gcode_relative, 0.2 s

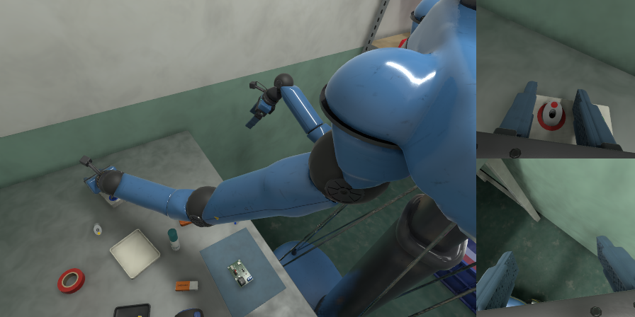R 572 -260 82, 46 20 -87, 45 -89 3, 94. L 805 361 43, 85 0 -53, 0 -100 0, 44. Base. Camera 54 523 780, 41 -56 -72, -77 -63 5

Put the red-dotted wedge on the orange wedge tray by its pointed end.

T2 G91 G1 X0.0 Y0.0 Z0.0 A0.0 B0.0 C0.0 S13.2
